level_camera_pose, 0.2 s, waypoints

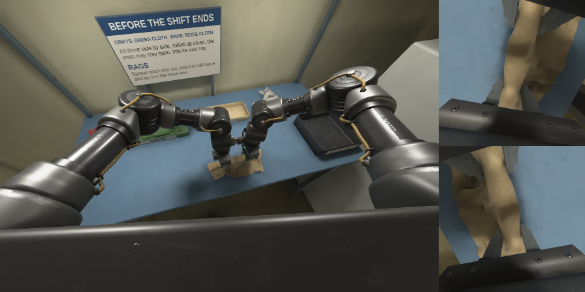R 128 655 350, -6 100 -2, -24 0 97, 36. L 21 654 322, 7 100 2, 24 0 -97, 35. Base. Head -3 57. Camera 670, 0 84 54, 100 0 0
R532664337494600498476500597036 L505664330507600502524500403035 B500500500 E500500

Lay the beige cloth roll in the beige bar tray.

R532664338493600499476500597026 L505664330508600502524500403025 E497500
